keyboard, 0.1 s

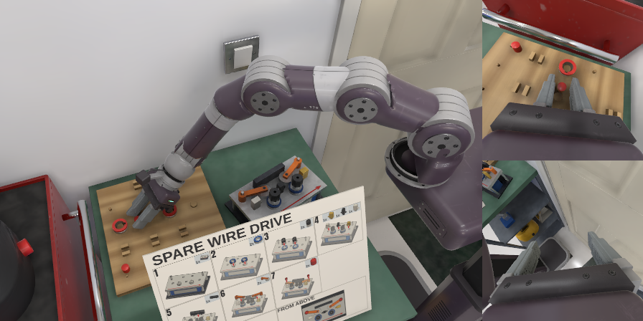R 678 696 861, -66 74 9, 23 9 97, 94. L -252 851 516, -63 67 -39, -51 1 86, 31. Base. Camera 884, 0 77 63, 100 0 0

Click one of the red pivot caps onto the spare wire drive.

L> x31
